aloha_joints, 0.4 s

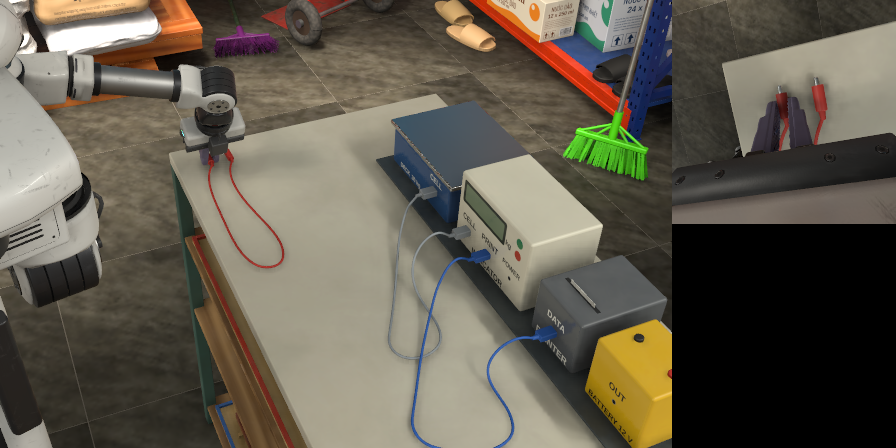R joints -85 104 101 108 106 80 77, 669 348 18, 10 42 -90, 97 -24 0, 11. Torso joints 565. Base. Camera -3 -925 999, 48 62 -63, 79 -61 0
[-1.476, 1.814, 1.768, 1.890, 1.850, 1.392, 1.345, 0.10, 0.565, 0.000, 0.000, 0.000]

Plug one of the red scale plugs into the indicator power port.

[-1.458, 1.910, 1.635, 2.000, 1.740, 1.434, 1.401, 0.00, 0.565, 0.000, 0.000, 0.000]
